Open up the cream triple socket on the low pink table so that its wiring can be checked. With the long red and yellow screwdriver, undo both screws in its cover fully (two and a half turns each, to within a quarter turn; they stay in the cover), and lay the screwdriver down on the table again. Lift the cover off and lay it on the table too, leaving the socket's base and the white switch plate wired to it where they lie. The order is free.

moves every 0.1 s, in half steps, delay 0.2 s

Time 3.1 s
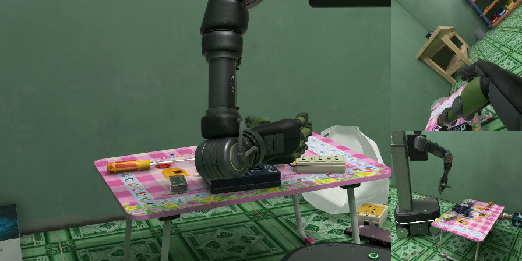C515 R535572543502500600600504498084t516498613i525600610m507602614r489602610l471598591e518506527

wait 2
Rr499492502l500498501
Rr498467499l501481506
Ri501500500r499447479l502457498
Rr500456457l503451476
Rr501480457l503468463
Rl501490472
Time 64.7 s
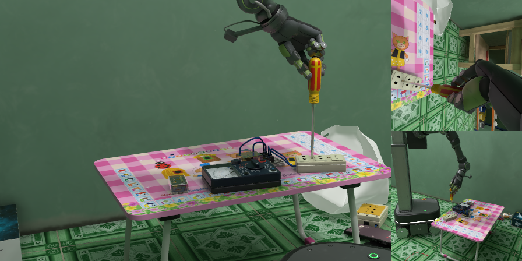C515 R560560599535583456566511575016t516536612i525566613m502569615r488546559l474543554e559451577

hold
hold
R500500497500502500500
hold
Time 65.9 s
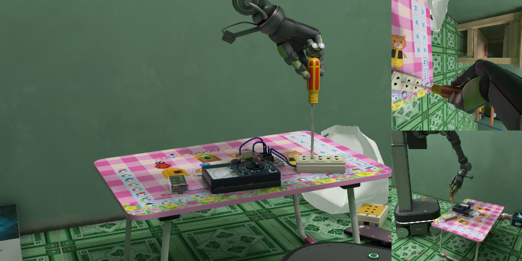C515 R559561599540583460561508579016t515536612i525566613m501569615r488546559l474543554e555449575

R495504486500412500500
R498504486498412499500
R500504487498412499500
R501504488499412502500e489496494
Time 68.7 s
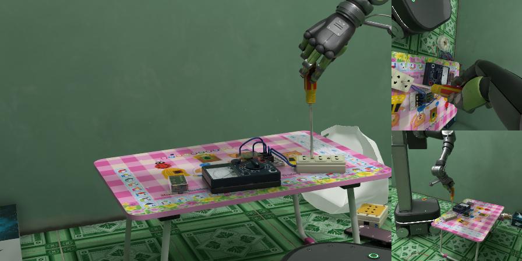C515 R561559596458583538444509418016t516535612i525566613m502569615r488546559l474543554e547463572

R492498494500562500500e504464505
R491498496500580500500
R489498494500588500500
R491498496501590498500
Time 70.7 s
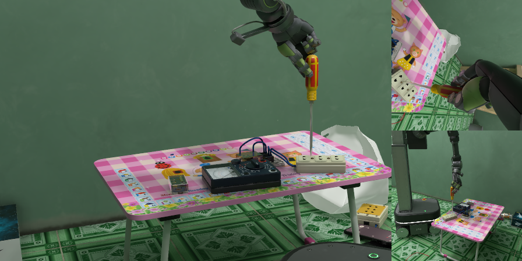C515 R558559598550583475533509594016t516535612i525566613m502569615r488546559l474543554e550445573

R503498500500528500500
R503498500500510500500
R500498500
hold
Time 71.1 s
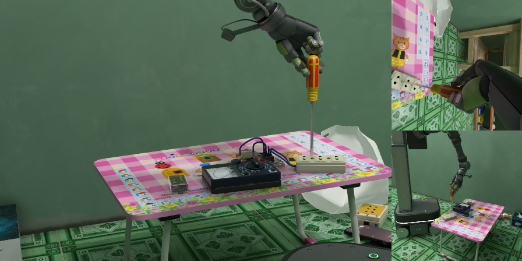C515 R558559598539582459562509578016t516535612i525566613m502569615r488546559l474543554e553448575

hold
R501500498501508498500
R503502500500514500500
R503502500500512500500
hold
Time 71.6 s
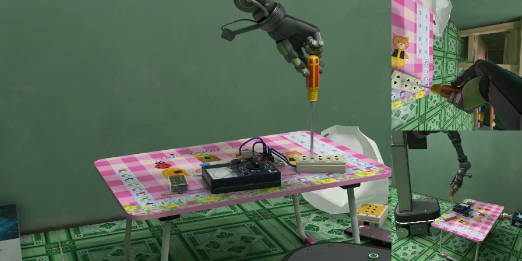C515 R558559599538582458565509576016t516535612i525566613m502569615r488546559l474543554e553449575

R501502498
R500502500
R500502500
hold
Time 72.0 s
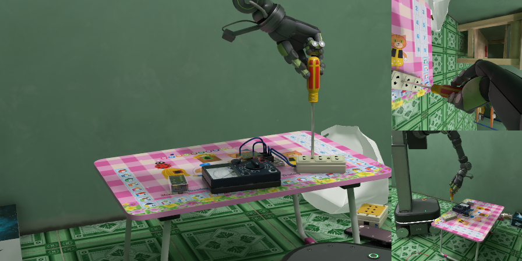C515 R559560599537582456567509574016t516535612i525566613m502569615r488546559l474543554e553450575

hold
R501496498
R500494497
R498494499
hold
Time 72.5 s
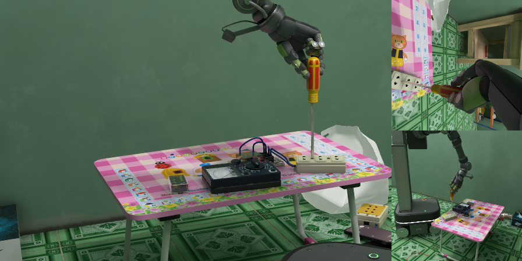C515 R559560599537582456567509574016t516535612i525566613m502569615r488546559l474543554e554449575

R498498499
R498500499
R498502499
R500502497
R501502498
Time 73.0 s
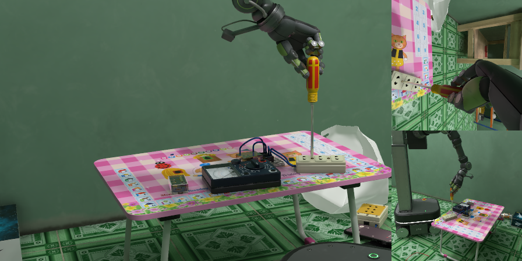C515 R558560599537582456567509574016t516535612i525566613m502569615r488546559l474543554e553450575

hold
hold
hold
R506500502499498504500
R511500506497494508500
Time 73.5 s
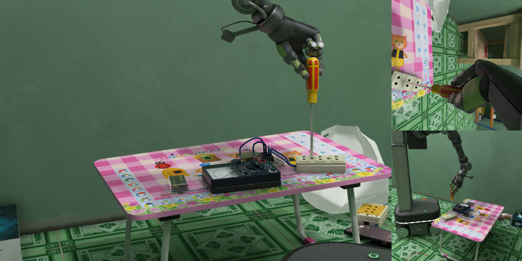C515 R558560599537582457567509574016t516535612i525566613m502569615r488546559l474543554e553450575

R510502503496486505500
R502502497499482502500
R493500492502482497500
R486500489505488494500
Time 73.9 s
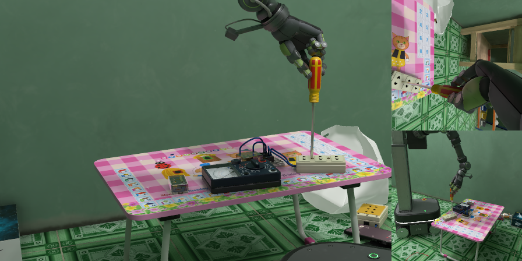C515 R560560600537583458561512579016t516536612i525566613m502569615r488546559l474543554e555448575

R483502490506502492500
R487502490506516492500
R501500498501526498500
R511500506496524505500
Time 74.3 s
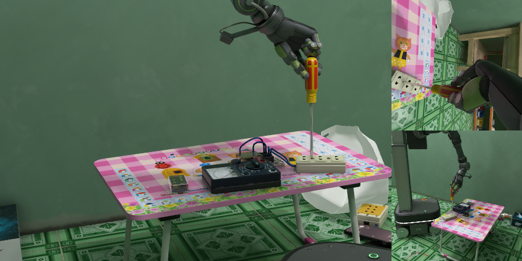C515 R557560598542582461561506579016t516536612i525566613m502569615r488546559l474543554e551450574

R517500508494506508500
R514500505496486509500
R502500497500476503500
R490500490502474497500
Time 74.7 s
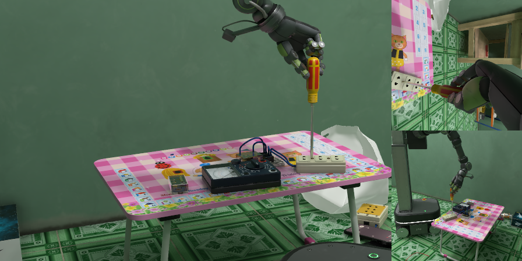C515 R559560599536583457565511575016t516536612i525566613m502569615r488546559l474543554e555449575

R489502492504482495500
hold
hold
R501500498
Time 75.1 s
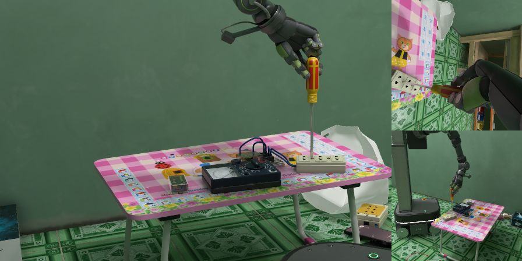C515 R558560599543583463555509583016t516536612i525566613m502569615r488546559l474543554e552448574

hold
hold
R506502502498500503500
R512502507495500506500
hold
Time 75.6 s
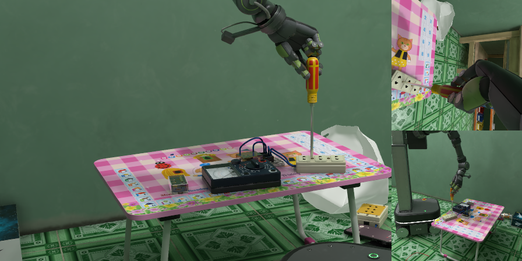C515 R558560599542583462555510583016t516536612i525566613m502569615r488546559l474543554e553448575

R504502501499502502500
R495502494502502497500
R489502492505502494500
R486502489506510492500
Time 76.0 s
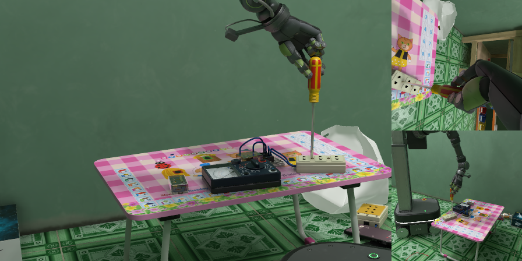C515 R559560599541583461555511582016t516536612i525566613m502569615r488546559l474543554e554448575

R487502490506522492500
R500502497501528498500
R511502506496524505500
R517502508496506509500
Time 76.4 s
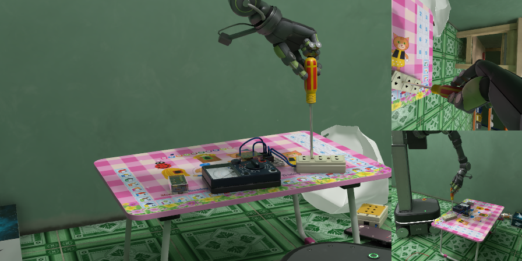C515 R557560598540582459565506576016t516536612i525566613m502569615r488546559l474543554e552450574

R514502505496486509500
R502502497498476503500
R492502491502476497500
R489502492504484495500e474498491
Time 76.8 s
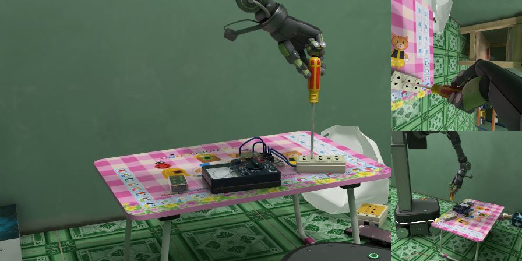C515 R560560599538583458561511578016t516536612i525566613m502569615r488546559l474543554e555449575

Re480500493
R500502497
hold
hold
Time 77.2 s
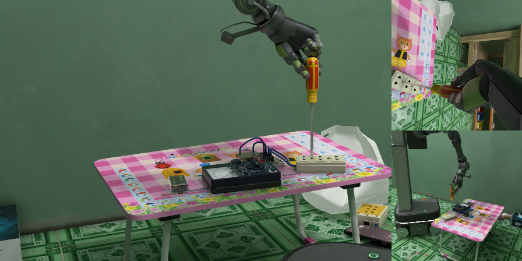C515 R558560599543582462556509582016t516536612i525566613m502569615r488546559l474543554e551448574

R499504494500482500500
R498504493500462500500
R496504489500440500500
R497504488502424501500
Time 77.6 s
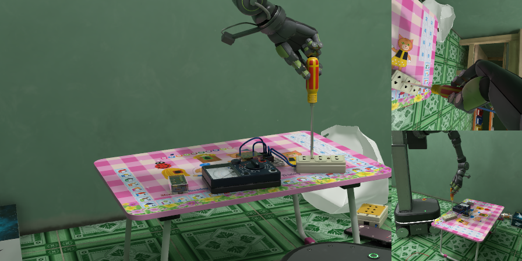C515 R558560598547582468546509589016t516536612i525566613m502569615r488546559l474543554e550447573

R498504486502414501500
R501504486500412500500e467490481
R502504487498412499500e484498491
R505504486499410502500e496504499
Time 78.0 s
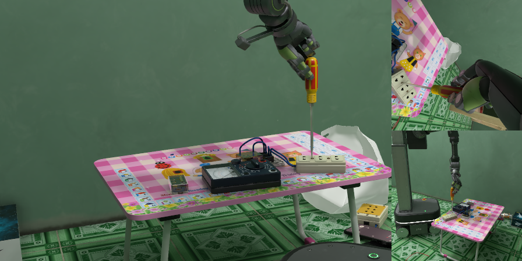C515 R558560597557582499491508599016t516536612i525566613m502569615r488546559l474543554e542442569

R505504486499410502500e504510505
R505504486499412502500e508518509
R507504488500412500500e512526511
R508504489500412500500e512530511
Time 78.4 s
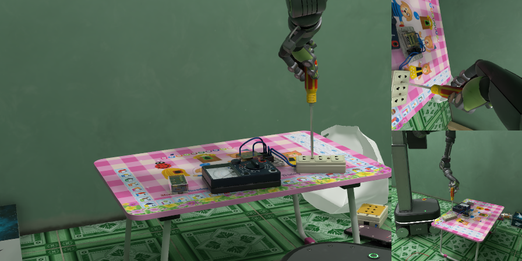C515 R558560596547582532435508575016t516536612i525566613m502569615r488546559l474543554e542444569

R510504490498412499500
R510504493497410500500
R511504496497410500500
R512504497498410499500
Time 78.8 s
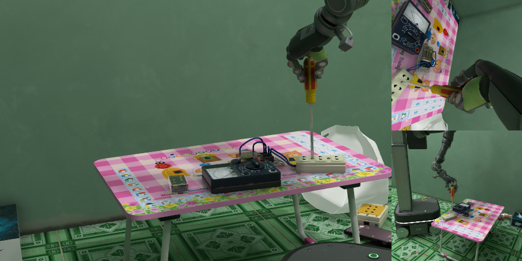C515 R559560595521582553403509524016t516536612i525566613m502569615r488546559l474543554e543449571

R511504498500412500500
R510504500500412500500
R510504503498410499500
R509504504498410499500
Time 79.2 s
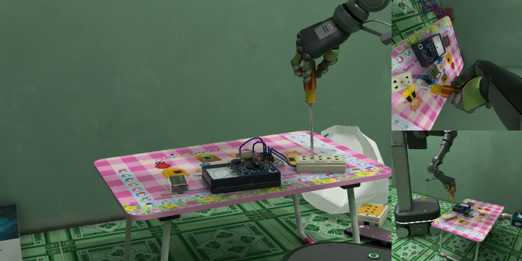C515 R560560595486582556407509464016t516536612i525566613m502569615r488546559l474543554e543459570

R508504506498412499500
R508504506498416499500
R506504505498428499500
R502504504500446500500
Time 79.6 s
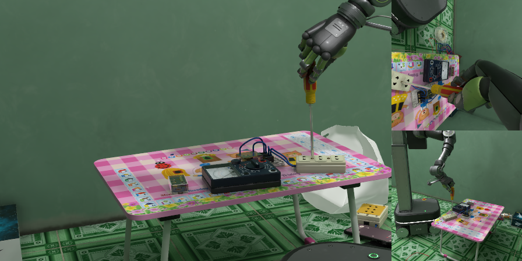C515 R561560595458583537445509417016t516536612i525566613m502569615r488546559l474543554e544469570

R500504503500470500500
hold
hold
hold
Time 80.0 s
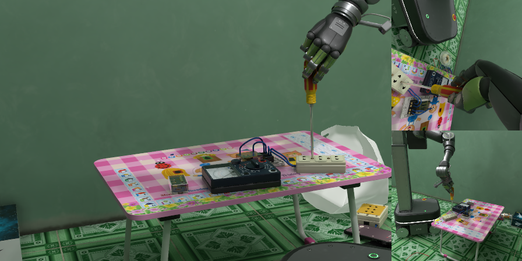C515 R562560596450583525467509406016t515536612i525566613m502569615r488546559l474543554e545472569

R498498499
R498492499
R497488500
R498484499500502500500
R498488496500518500500
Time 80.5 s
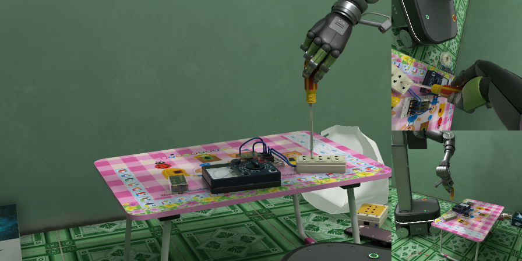C515 R562559596450583525467509406016t516535612i525566613m502569615r488546559l474543554e545471569

R496494495500540500500
R495498494502566501500
R493498492502586501500
R492498491500594500500
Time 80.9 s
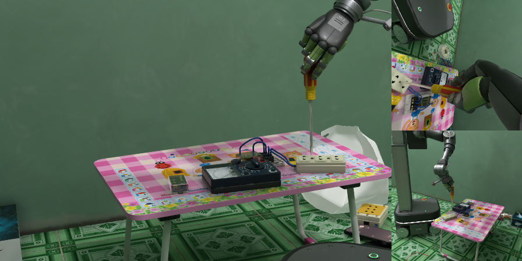C515 R561558596458583538444509418016t516535612i525566613m502569615r488546559l474543554e543467569

R490498493500596500500
R488498496500598500500
R488498499502598501500
R487498500502596501500
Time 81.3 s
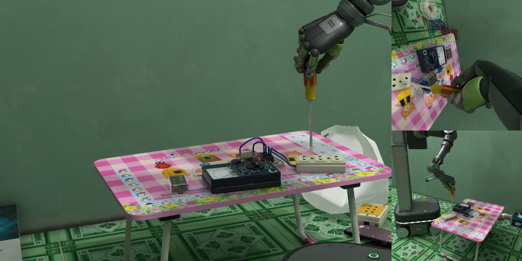C515 R560558595491583556405509472016t516535612i525566613m502569615r488546559l474543554e542456570

R489498502502596501500
R489498504500596500500
R491498508500598500500
R493498510500598500500e499468492
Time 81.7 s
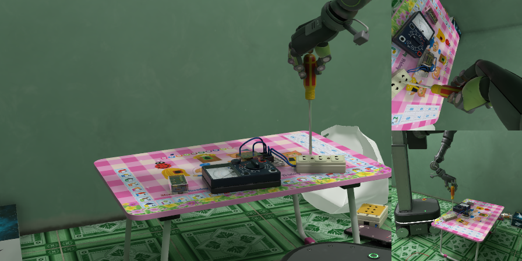C515 R559558595528582549408509538016t516535612i525566613m502569615r488546559l474543554e542446569

R493496510503598500500e491474488
R496496512503598500500
R496496512501596498500
R496498515501596498500e490498493
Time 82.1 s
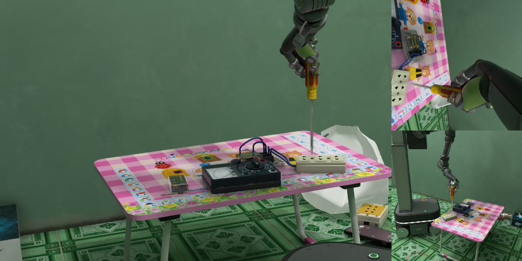C515 R558558596553583520454508588016t516535612i525566613m502569615r488546559l474543554e540440567

R498498516503596500500e510510510
R502500514502598501500e537516527
R507500510500596500500
R508498506498578499500
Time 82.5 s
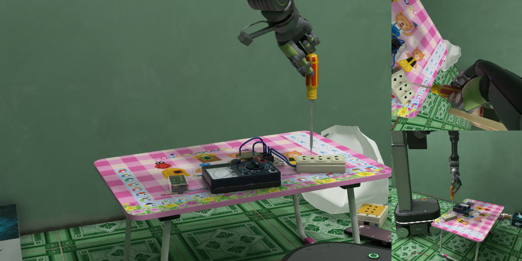C515 R558558598553583483520508598016t516535612i525566613m502569615r488546559l474543554e542441569

R505496504500558500500
R503498502500532500500
R502498501500512500500
R501498498
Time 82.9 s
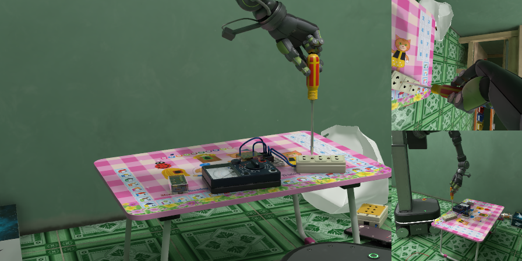C515 R558558599540583461559509580016t516536612i525566613m502569615r488546559l474543554e549446573

hold
hold
R501504498
R501508496
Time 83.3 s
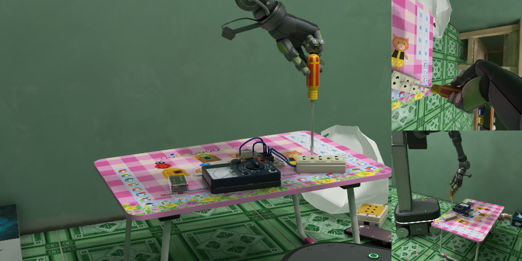C515 R559558599540583461560509580016t516536612i525566613m502569615r488546559l474543554e549446573

R501506496500498500500
R500502497
R500502497
R500504497
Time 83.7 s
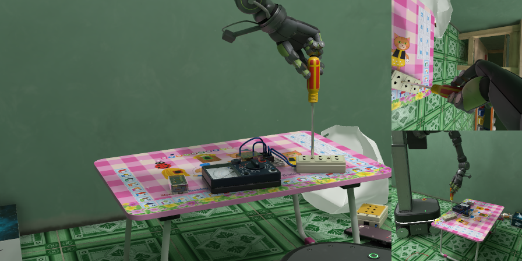C515 R559560598541583461559509580016t516536612i525566613m502569615r488546559l474543554e549447573

hold
hold
R495502494502498497500
R490500490505494494500
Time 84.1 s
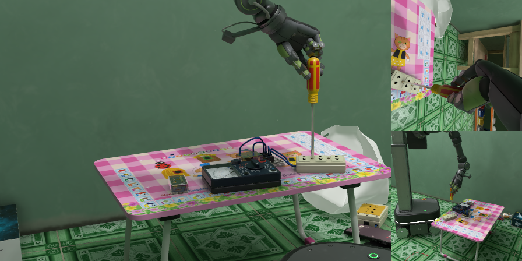C515 R559560598541583461559508580016t516536612i525566613m502569615r488546559l474543554e548447573

R490500490505488494500
R496500495501482498500
R506500502498482503500
R511498506495486506500
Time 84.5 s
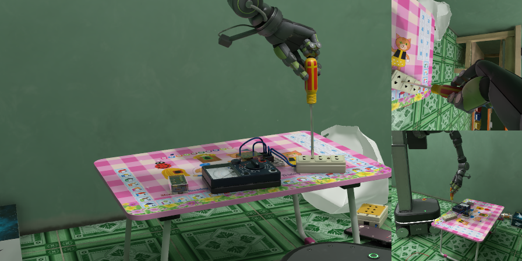C515 R557560597546582467553505585016t516536612i525566613m502569615r488546559l474543554e545447571

hold
hold
hold
R500502497500484500500
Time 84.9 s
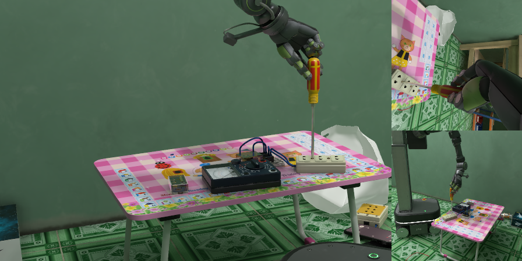C515 R559560598546583468547508588016t516536612i525566613m502569615r488546559l474543554e546446572

R498506496500464500500
R497506490500442500500
R498506489500428500500
R501504488500420500500
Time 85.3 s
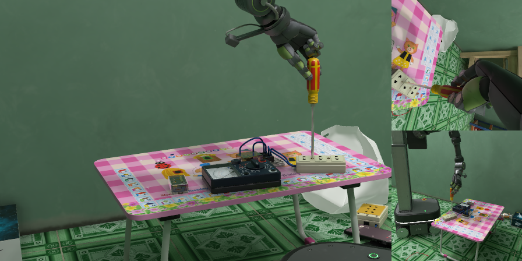C515 R558560598552583479526508596016t516536612i525566613m502569615r488546559l474543554e542444569

R501504488500418500500
R502504487497418500500
R502504487497418500500
R505504486499418502500
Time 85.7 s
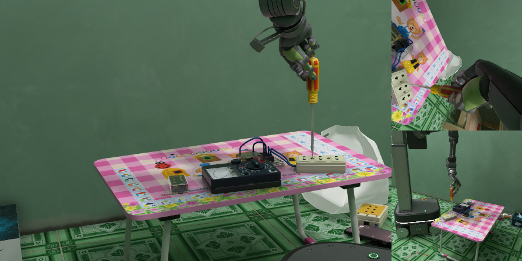C515 R558560597556582510471508595016t516536612i525566613m502569615r488546559l474543554e535443564

R507506488500418500500
R508506489500416500500
R507504490497416500500e512534514
R509504492497418500500e515540514
